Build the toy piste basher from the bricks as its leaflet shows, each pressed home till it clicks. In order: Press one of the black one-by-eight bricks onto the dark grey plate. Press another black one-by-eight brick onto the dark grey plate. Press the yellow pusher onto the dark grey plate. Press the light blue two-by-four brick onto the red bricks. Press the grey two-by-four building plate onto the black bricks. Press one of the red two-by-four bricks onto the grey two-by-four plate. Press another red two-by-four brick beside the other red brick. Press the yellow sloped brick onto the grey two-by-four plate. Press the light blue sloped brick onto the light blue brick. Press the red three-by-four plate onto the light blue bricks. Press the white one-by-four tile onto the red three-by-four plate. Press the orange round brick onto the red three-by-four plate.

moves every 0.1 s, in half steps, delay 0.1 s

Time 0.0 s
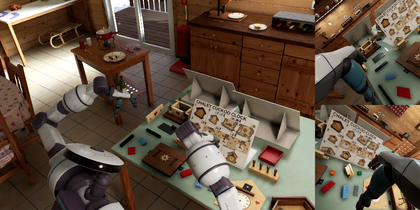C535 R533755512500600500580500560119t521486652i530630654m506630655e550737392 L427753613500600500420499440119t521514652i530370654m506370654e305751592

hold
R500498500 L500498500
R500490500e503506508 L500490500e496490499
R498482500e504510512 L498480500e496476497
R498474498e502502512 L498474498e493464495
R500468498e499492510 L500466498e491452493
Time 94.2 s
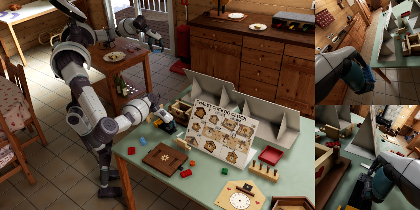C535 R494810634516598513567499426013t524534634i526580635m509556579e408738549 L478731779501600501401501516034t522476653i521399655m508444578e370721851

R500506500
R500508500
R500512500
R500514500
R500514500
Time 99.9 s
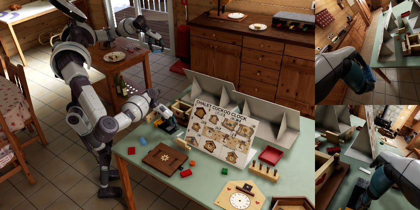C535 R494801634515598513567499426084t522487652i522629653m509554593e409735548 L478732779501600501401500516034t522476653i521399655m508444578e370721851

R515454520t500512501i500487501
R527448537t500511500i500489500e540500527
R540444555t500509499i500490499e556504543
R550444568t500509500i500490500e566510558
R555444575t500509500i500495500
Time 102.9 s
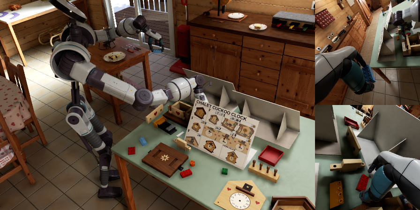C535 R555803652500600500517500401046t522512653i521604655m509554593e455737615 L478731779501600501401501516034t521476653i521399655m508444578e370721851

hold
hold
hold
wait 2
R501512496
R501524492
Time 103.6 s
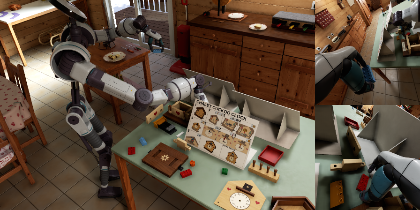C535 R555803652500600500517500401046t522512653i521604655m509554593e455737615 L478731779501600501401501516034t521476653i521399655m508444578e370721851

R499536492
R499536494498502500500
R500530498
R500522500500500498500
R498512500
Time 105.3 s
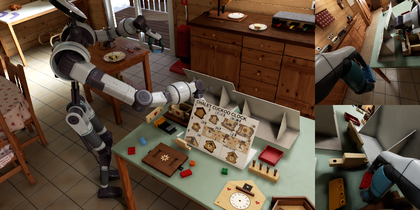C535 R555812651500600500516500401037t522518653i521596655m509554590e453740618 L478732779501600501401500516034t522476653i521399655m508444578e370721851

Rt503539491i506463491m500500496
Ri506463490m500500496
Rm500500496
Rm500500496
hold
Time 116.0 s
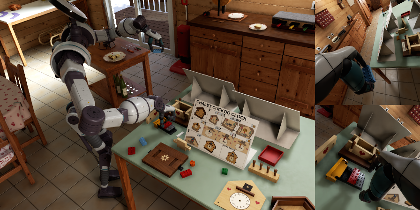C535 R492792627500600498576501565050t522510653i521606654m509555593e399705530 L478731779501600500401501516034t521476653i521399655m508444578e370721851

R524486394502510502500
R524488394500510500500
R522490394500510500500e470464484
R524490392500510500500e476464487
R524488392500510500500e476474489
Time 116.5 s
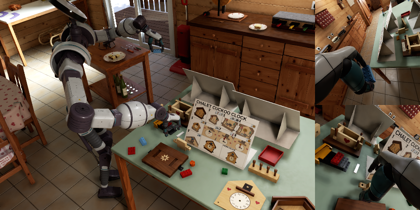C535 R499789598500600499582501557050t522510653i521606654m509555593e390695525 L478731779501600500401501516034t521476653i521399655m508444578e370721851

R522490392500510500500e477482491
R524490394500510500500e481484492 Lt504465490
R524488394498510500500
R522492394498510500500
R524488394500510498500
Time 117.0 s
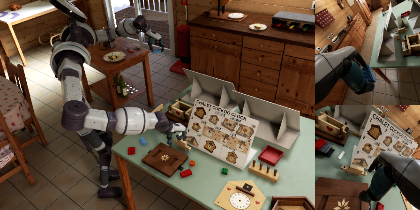C535 R506786567499600499587501549050t522510653i521606654m509555593e384689522 L478732779501600500401501516034t522476653i521399655m508444578e370721851

R524494394500510498500
R522506394500510500500
R523518400500510500500
R519536419498510500500
R512554442498508500500
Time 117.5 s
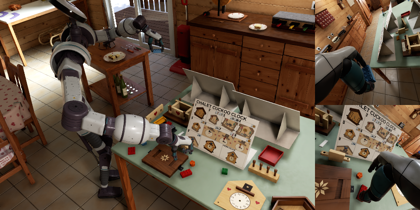C535 R512787542500600501591500542050t522510653i521606654m509555593e384690522 L478731779501600501401501516034t522476653i521399655m508444578e370721851

R506560469498506498500
R502556488498506498500
R500546500
R498532502
R498516500
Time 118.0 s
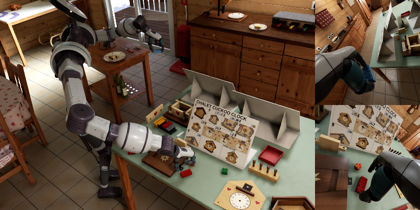C535 R513801536500600500593500537050t522510653i521606654m509555593e388697524 L478731779501600501401501516034t522476653i521399655m508444578e370721851

R500506500
hold
hold
R504514499500498500500
R506528499e517512508
R506540499502498500500
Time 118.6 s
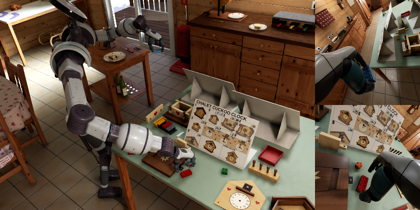C535 R513805536500600500593500538050t522510653i521606654m509555593e390699525 L478731779501600501401501516034t522476653i521399655m508444578e370721851

R506538497500498500500
R498538500
R498524502
R500510500 Lt502465490
hold
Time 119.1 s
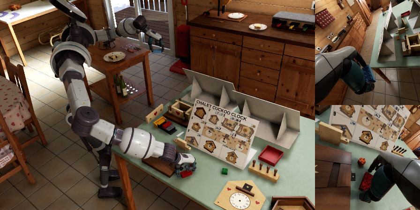C535 R514813536500600500592500539050t522510653i521606654m509555593e393703527 L478732779501600501401500516034t522476653i521399655m508444578e370721851

hold
Rt500502500i500497500
Rt500505500i500494500
Rt500505500
Rt500505500i500494500
Rt500504500i500495500
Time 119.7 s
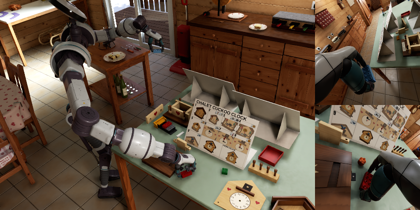C535 R514813536500600500592500539043t521514653i521601654m509555593e393704527 L478732779501600501401501516034t522476653i521399655m508444578e370721851

Rt500504500i500495500
Rt500504500i501495500
Rt500506500i501493500
Rt501520497i503480497m500500497
Rt503533493i505468493m500499496
Rt503536492i505465492
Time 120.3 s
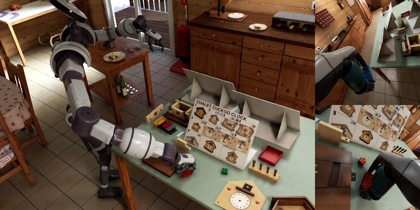C535 R514813536500600500592500539037t521518653i521597654m509555591e393703527 L478732779501600501401500516034t522476653i521399655m508444578e370721851

Rt503537491i505463491m500500496
Rm500500496
Rm500500496
Rm500500496
hold
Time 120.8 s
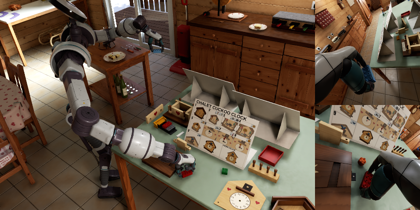C535 R514813536500600500592500539035t522520653i521597654m509554585e393703527 L478732779501600501401501516034t522476653i521399655m508444578e370721851

Rm500500496
R500502498
Rm500501497
hold
hold
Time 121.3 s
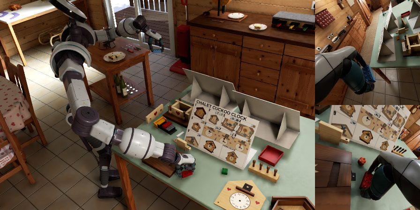C535 R514813536500600500592500539035t522520653i521597654m509555580e393704527 L478731779501600500401501516034t522476653i521399655m508444578e370721851

R502488500
R502470500500498500500
R502446500500496500500
R498430502500496500500
R496416515500494500500
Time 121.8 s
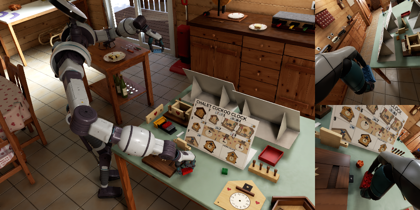C535 R514805536500600500591500541036t522520653i521597654m509555579e391701526 L478731779501600501401500516034t522476653i521399655m508444578e370721851

R492412529502492502500
R487422552502492502500
R482440575500492502500
R476466592500492502500
R475484598502492500500
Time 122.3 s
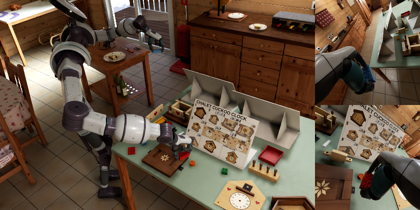C535 R510785552500600499588500547036t522520653i521597654m509555579e384690522 L478732779501600501401500516034t522476653i521399655m508444578e370721851

R473498600502490500500
R473504600502490500500
R473506600500492502500
R471508601500492502500e510502503
R471508601502492500500
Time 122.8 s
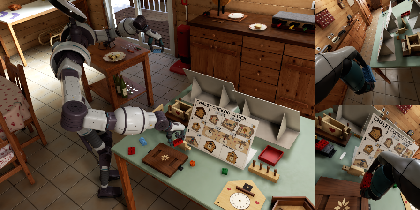C535 R503786576500600499584501554036t522520653i521597654m509555579e383690522 L478731779501600501401500516034t522476653i521399655m508444578e370721851

R473506602502492500500
R473508602500490502500
R473508600502490502500
R473506600502492500500
R473506600502492500500
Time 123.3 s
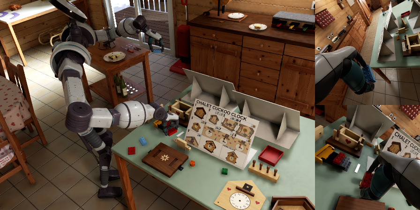C535 R495788603499600500580501560036t522520653i521597654m509555579e388694524 L478731779501600501401500516034t522476653i521399655m508444578e370721851

R473506600500492500500
R471508601500492500500e537528519
R473510600500492500500e539528521
R475510596500492500500
R476514588502492500500
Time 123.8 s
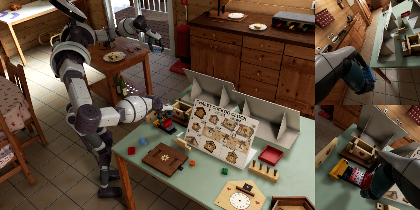C535 R487790632500600500575501566036t522520653i521597654m509555579e398703529 L478731779501600501401500516034t522476653i521399655m508444578e370721851

R480518575502492500500
R484522559500494500500
R488528542500496500500
R493528523
R497524506
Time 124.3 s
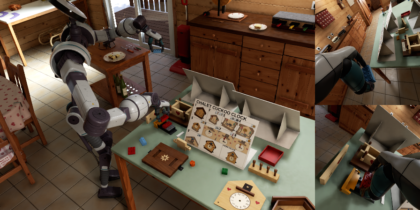C535 R483795646499600500572500570036t522520653i521597654m509555579e404711534 L478732779501600501401500516034t522476653i521399655m508444578e370721851

R500514500
R500506500
hold
hold
R498508500
R496516501
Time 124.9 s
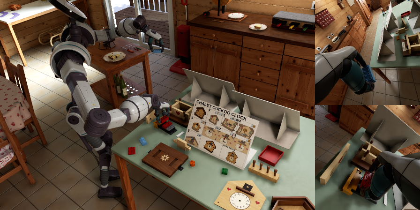C535 R483798647500600500572500570036t522520653i521597654m509555579e404713535 L478731779501600501401501516034t522476653i521399655m508444578e370721851

R496522501
R498522500
R498520500
R500516500
hold
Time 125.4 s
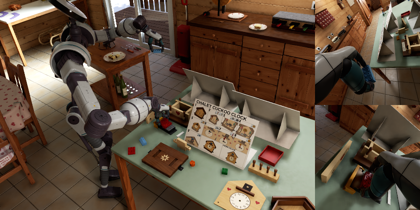C535 R482804647500600500572500570036t522520653i521597654m509555579e404715536 L478732779501600501401501516034t522476653i521399655m508444578e370721851

hold
hold
hold
R502500498498502500500
hold
R502502500
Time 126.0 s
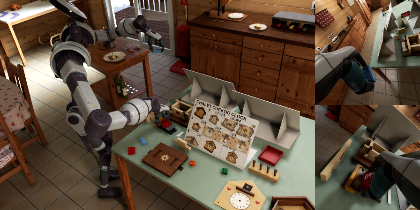C535 R483804646500600500572501569036t522520653i521597654m509555579e404715536 L478731779501600501401501516034t522476653i521399655m508444578e370721851

R502502500
R500502498
R500504498
R500508500
R500510502
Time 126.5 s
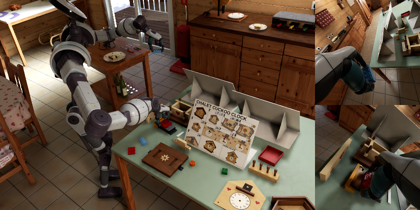C535 R483805646500600499572501569036t522520653i521597654m509555579e404716536 L478731779501600501401501516034t522476653i521399655m508444578e370721851

R500512502 Lt501465490i505537492
R498518500
R498522500
R500522500
R498522498
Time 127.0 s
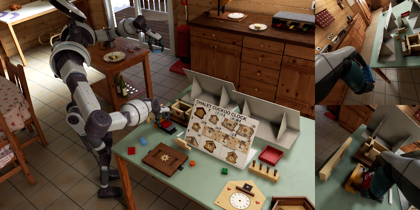C535 R483807646500600500572500569036t521519653i521596654m509555579e404717537 L477731779501600501401501516034t520476653i521399655m508444578e370721851

R498522498
R498524498500500502500
R498522498
R498516498
R498508498
R498504500e504494499
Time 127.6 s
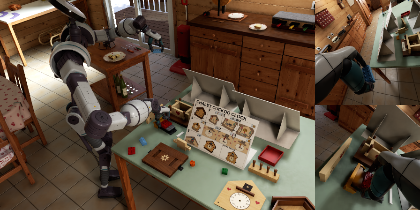C535 R483806646500600500572500569036t521519653i521596654m509555579e404717536 L478732779500600500401500516034t520476653i521399655m508444578e370721851

R498500500
R498498500 Lt504465491
hold
hold
hold
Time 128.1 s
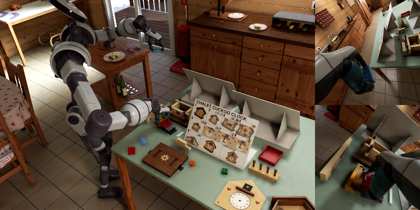C535 R483806646499600500572500569036t521519653i521596654m509555579e405716536 L478731779501600501401501516034t521476653i521399655m508444578e370721851

Rt502528495i504472495
Rt500510499i501490499
Rt500499500i500501500
hold
hold
Rt500499500i501500500
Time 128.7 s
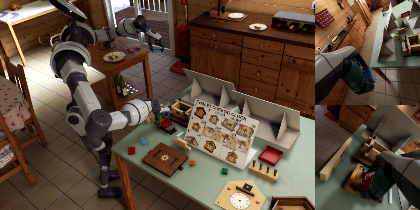C535 R483806646499600500572501569039t521517653i521598654m509555579e405716536 L478731779501600501401501516034t521476653i521399655m508444578e370721851

Rt500498500i500502500
Rt500493500i500506500m500499504
Ri500507500m500500507
Rt500497500i500504500m500500507
Ri500501500m500500508
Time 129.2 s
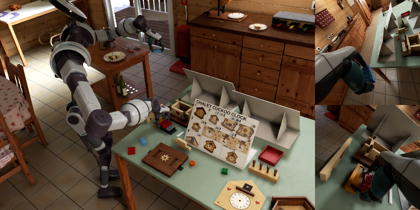C535 R483806646499600500572501569048t521511653i521605655m509555584e405716536 L478731779501600501401501516034t521476653i521399655m508444578e370721851

R500494500t500502500i500499500m500500507
R500484500
R500476500
R500470500
R500466500500502500500
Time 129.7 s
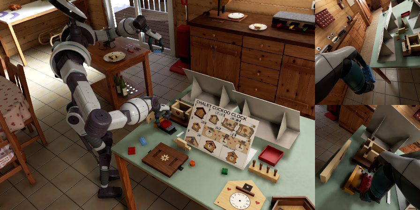C535 R483802646499600500572501569047t521512653i521604655m509555592e405715536 L478731779501600501401501516034t521476653i521399655m508444578e370721851

R502462500500506500500
R508452501502514502500
R519438504502522502500
R540434511504528503500 Lt505464490
R563440518504532503500
